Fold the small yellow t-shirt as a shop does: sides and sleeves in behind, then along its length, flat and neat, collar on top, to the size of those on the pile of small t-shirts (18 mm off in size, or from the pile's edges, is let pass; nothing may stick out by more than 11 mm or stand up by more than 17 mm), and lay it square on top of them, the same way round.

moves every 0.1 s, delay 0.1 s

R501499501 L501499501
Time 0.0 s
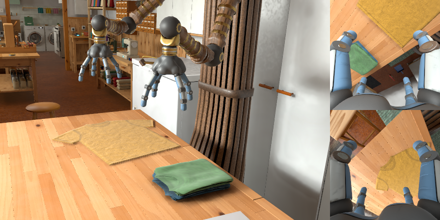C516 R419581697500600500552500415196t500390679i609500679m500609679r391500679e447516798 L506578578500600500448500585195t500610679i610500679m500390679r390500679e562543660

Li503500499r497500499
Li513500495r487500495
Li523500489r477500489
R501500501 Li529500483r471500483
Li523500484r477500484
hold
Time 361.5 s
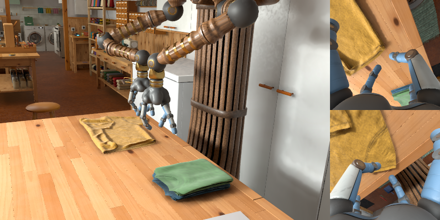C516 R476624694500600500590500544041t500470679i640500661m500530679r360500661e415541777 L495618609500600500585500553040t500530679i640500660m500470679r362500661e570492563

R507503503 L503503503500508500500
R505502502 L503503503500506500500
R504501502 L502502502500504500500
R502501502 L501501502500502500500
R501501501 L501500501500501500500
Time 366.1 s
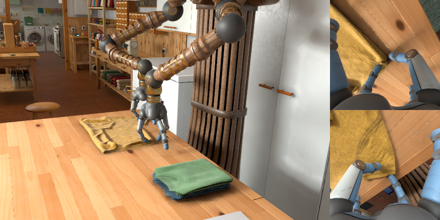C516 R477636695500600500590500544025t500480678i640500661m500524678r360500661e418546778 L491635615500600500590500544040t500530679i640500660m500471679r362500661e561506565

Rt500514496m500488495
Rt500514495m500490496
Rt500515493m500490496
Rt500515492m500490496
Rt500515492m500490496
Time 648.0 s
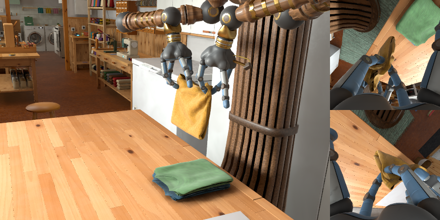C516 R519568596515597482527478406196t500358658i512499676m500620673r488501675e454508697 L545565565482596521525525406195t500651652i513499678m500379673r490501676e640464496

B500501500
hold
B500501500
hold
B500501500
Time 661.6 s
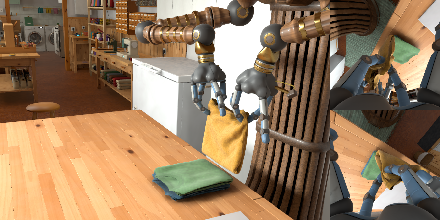C516 R546582553513597481519478404196t500358658i512499676m500620673r488501675e482517654 L569577519484596523515525404195t500651652i513499678m500379673r490501676e662473449

hold
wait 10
R500501502 L500500502
L500501502
R500501502 L500501502
R500502502 L500502503
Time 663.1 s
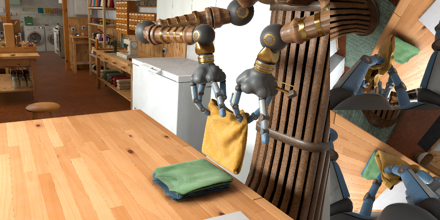C516 R546582553513597481519478404196t500358658i512499676m500620673r488501675e482517655 L569578519484596523515525404195t500651652i513499678m500379673r490501676e661473449

R499503503 L499502503
R499503503499500500500 L499503503
R499503503 L499503503
R499503503 L499503503
R499503502 L499503503
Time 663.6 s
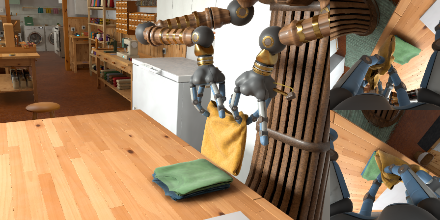C516 R545584553513597480519478404196t500358658i512499676m500620673r488501675e482519656 L569580520484596523515525405195t500651652i513499678m500379673r490501676e660475448

R499503502 L499503503
R498503503 L499502502
R497503502500501499500 L498502501500500499500
R497502501501501498500 L497502501501500498500
R495502500502500498500 L494501499501500498500
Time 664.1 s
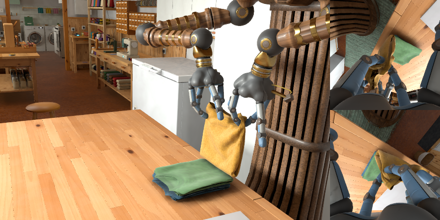C516 R544586553514597480518478404196t500358658i512499676m500620673r488501675e482520658 L568581520485596523515526405195t500651652i513499678m500379673r490501676e657477448

R493502498502500498500 L492501497502501497500
R491501497502501497500 L490501496502501497500
R490501496502501497500 L488501495502501497500
R489501495501501497500 L486501494e486503500
R488501495501501497500e500498498 L486501494501501498500e484503501
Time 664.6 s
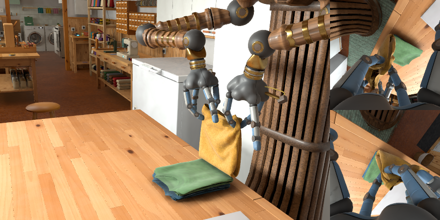C516 R540587551519597484516481403196t500358658i512499676m500620673r488501675e482521657 L562582518491596527516528405195t500651652i513499678m500379673r490501676e652478448

R488501495502501498500 L486500494502501497500e485505500
R488502495502501498500 L486501494502500497500
R489503495502501497500 L487502493502500497500
R489503496502501497500 L488502494502501497500
R490503496502501496500 L488503495502501496500
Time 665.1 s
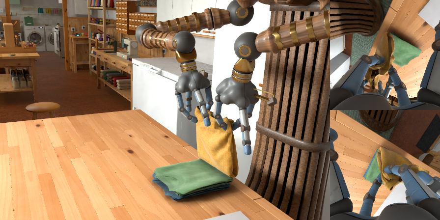C516 R533588548524596487513484402196t500358658i512499676m500620673r488501675e482520656 L555583513496595531516531406195t500651652i513499678m500379673r491501675e645482448

R490503496502501496500 L488503495502501496500
R490504496502501496500 L487504495502502496500
R490504496502502496500 L487505495502502496500i487501492r512499492e478508503
R490505496503502496500 L487505495502501496500
R490505497503501496500 L488505495502501496500r512499492
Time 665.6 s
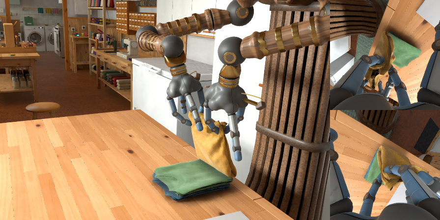C516 R528591545532594491509487401196t500358658i512499676m500620673r489501675e483523653 L548586510505593535516534407195t500651652i514499678m500379673r491501675e636486449

R491505497502501496500 L489506495503501495500r512499492
R491506496502501496500e502503492 L488506495503501496500
R491507496503502496500e502502491 L488506495502501496500r512499492
R491506497503502496500e502503491 L489507495502501496500
R492507498502501496500 L490508496502501496500
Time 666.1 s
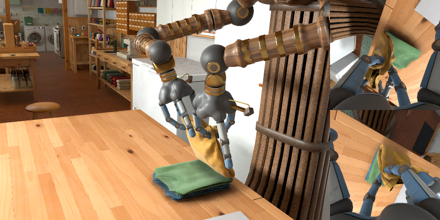C516 R523594543539592495506492400196t500358658i512499676m500620673r489501675e484525650 L541589507514591540517538409195t500651652i514499678m500379673r491501675e626493451

R492507498502501496500 L490507496501501496500
R492507497502501497500 L490507497501501496500
R493507497502501497500 L491508497502501497500r512499492e480511507
R494508497502501497500 L491509497502501497500e479510508
R493508498502501497500 L491510496501501497500
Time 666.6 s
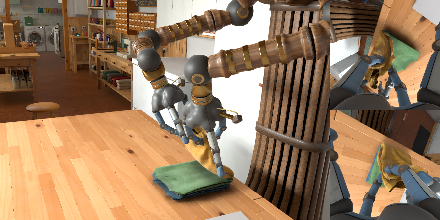C516 R518599540546589499504497400196t500358658i512499676m500620673r489501675e486527646 L535594504522587544518541411195t500651652i514499678m500379673r491501675e617498454

R493509498502501496500 L492510497501501497500i487501492
R494509498501501496500 L492510497502501497500
R495507498501502497500 L493508497502501497500r512499492
R496506499501501498500r512499492 L495508499501501497500
R497505500501501499500 L496506499500501498500
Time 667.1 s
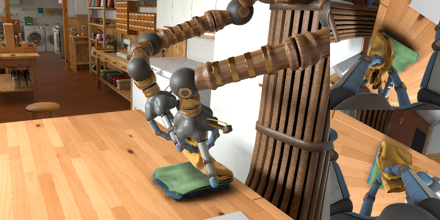C516 R515603539552585500502499400196t500358658i512499676m500620673r489501675e488530642 L531599502527584547519543412195t500651652i514499678m500379673r492501674e610504458

R498504500501501499500 L498504500500501499500r512499492
R499503500 L499503500500500499500
L499502500
R500500501500500500500
hold
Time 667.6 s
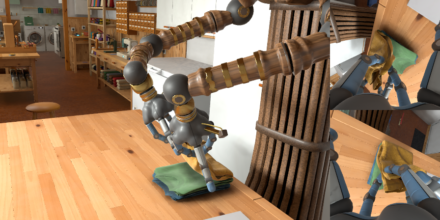C516 R514605538553585501501501400196t500358658i512499676m500620673r489501675e488531641 L530601501530583547520543412195t500651652i514499678m500379673r492501674e607506459

hold
hold
hold
hold
L501499501
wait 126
R500500501 L500500500
R500501500500500499500 L499502500500500499500
R499503500 L498504500501500498500
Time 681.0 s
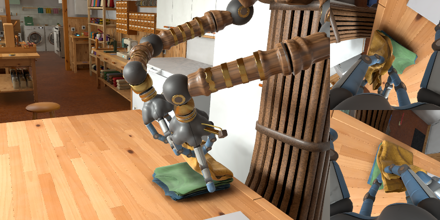C516 R513605538554584501501501400196t500358658i512499676m500620673r489501675e488532641 L530602501530583547520543412195t500651652i514499678m500379673r492501674e607506459

R497505500501500498500 L496506499501499497500
R496506499502500497500 L494508498500499497500e482507510
R495508499501500497500 L494510497500499496500e479508512
R496509499501500497500 L493511497501498496500
R496509499501500497500e504502486 L493511498501498496500
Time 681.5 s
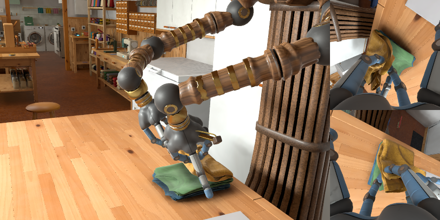C516 R511609537558581503501503400196t500358658i512499676m500620673r489501674e490534637 L526607499534580549525543413195t500651652i514499678m500379673r492501674e600510464

R496509498502500497500 L494512498501499495500
R495510498502500497500 L494512498500499495500
R496510499501500497500 L494513498500498496500r512499492
R496510500501500497500 L495512498500498496500
R497510499501500497500 L496512499500498495500
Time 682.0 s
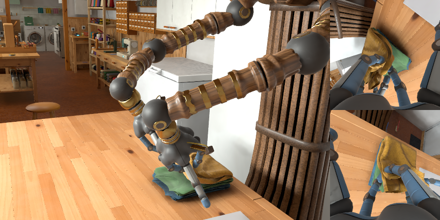C516 R508615536564577506502506400196t500358658i512499676m500620673r489501674e492536631 L523614497540575552532542415195t500651652i514499678m500379673r492501674e591517471

R498510499501500497500r512499492 L496512499500498495500
R497510499501499498500 L496512499499498496500
R497511499501500498500 L497512499499498496500
R498510499501500498500 L497511499499498496500
R499510500501500498500 L498510500500498496500
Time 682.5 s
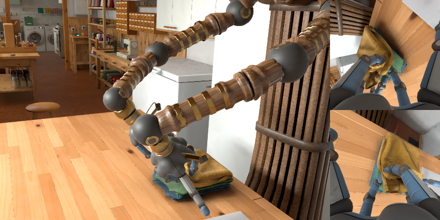C516 R506621535568573508503508400196t500358658i512499676m500620673r489501674e496539624 L520621496544571554539539417195t500651652i514499678m500379673r492501674e582525481

R499508501501500498500 L499508500500499496500
R500506501 L500507501499499497500i487501493
R500504501500500499500 L501504502
R501502501 L502502501
L502500501500500500500r512499492
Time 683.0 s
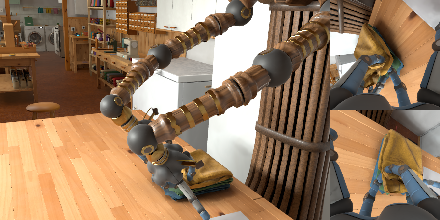C516 R506624535570571508503509400196t500358658i512499676m500620673r489501674e499540620 L520624495546570554542537417195t500651652i515499678m500379673r492501674e577529488

hold
hold
hold
L503499502
hold
hold
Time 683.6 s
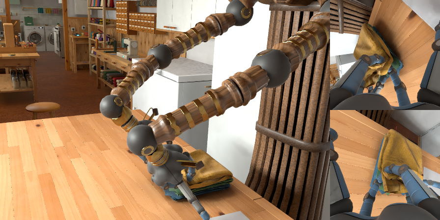C516 R506624535570571508503509400196t500358658i512499676m500620673r489501674e499540620 L520624495546570555542537417195t500651652i515499678m500379673r492500674e577529489

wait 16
Ri506501500r499499502
hold
Ri506501500r499499502
Ri506500500r498499502
Ri506500500r498499503
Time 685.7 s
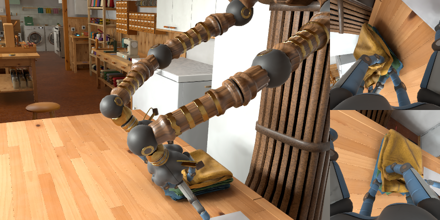C516 R506624535570571508503509400196t500358658i519500676m500620673r487500677e499540620 L520624495546570555542537417195t500651652i515499678m500379673r492500674e577529489

Ri507500500
Ri508500501r499500501
Ri509500502
Ri510500503
Ri507500502
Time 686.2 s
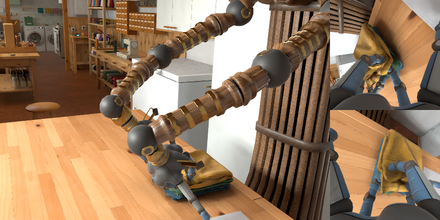C516 R506624535570571508503509400196t500358658i529500677m500620673r486500679e499540620 L520624495546570555542537417195t500651652i515499678m500379673r492500674e577529489

hold
hold
hold
Li506501500r494500504
hold
Li506501500
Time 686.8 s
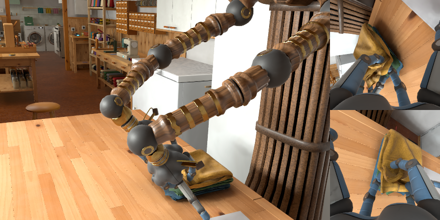C516 R506624535570571508503509400196t500358658i534500679m500620673r485500679e499540620 L520624495546570555542537417195t500651652i518499678m500379673r490500676e577529489

Li506501500r495500503
Li506501500
Li506500500
Li506500500r497500502
Li507500500
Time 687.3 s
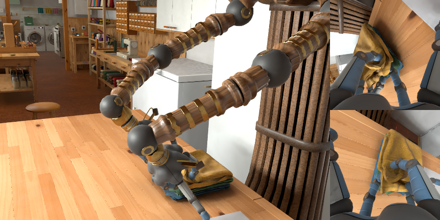C516 R506624535570571508503509400196t500358658i534500679m500620673r485500679e499540620 L520624495546570555542537417195t500651652i526500678m500379673r487500678e577529489

Li508500501
hold
Li504500501
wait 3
L503499502
hold
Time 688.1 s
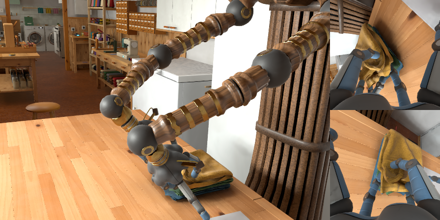C516 R506624535570571508503509400196t500358658i534500679m500620673r485500679e499540620 L520624496546570555542537417195t500651652i534500679m500379673r486500678e577529488

L503499502
hold
hold
R501499501
R500499500 L501498501
R498499500500500501500 L500498501499500501500
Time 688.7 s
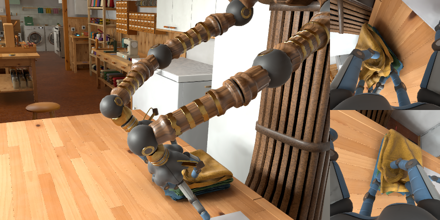C516 R506624534570571508503509400196t500358658i534500679m500620673r485500679e499540620 L520624495546570555542537417195t500651652i534500679m500379673r486500678e577529488

R497500499499500502500 L499499501499500502500
R496500499499500503500 L497498500498500503500
R494499499499500503500 L495498499498500503500
R493499498498500503500e500493492 L495497499498500503500
R493500497498500503500 L494498499498500504500e492497506
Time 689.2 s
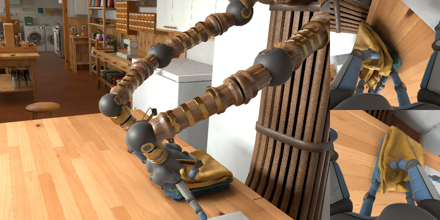C516 R503624533567574507503507400196t500358658i534500679m500620673r485500679e498538619 L517624495544573553540537416195t500651652i534500679m500379673r486500679e577528487

R493499497499500503500 L494498498498500504500
R493499497499500503500 L494497498498500504500
R492499497498500503500 L494498499498500504500
R493499497498500503500 L494498498498500504500
R493500498498500503500 L493498498498500503500
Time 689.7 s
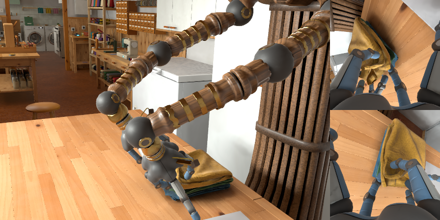C516 R498624531562578505502504400196t500358658i534500679m500620673r485500679e498536617 L512623493538578550537536415195t500651652i535500679m500379673r485500679e577525486

R492500498498500504500 L493498498498499503500
R492500498 L493498499498499504500
R492499497499500503500 L494498498498500504500
R493499497498500504500 L494498498499500504500
R493499497 L494498499499500503500
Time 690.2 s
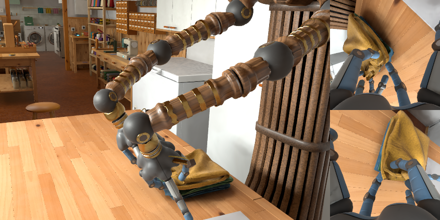C516 R493624528558582503502501400196t500358658i534500679m500620673r485500679e498535616 L507623491533581548535536414195t500651652i535500679m500379673r485500679e577524486

R494500498499500502500 L495499499498500503500
R496500499499500502500 L496499500
R497499500 L499499499499500502500
L500499501
R501499501500500501500
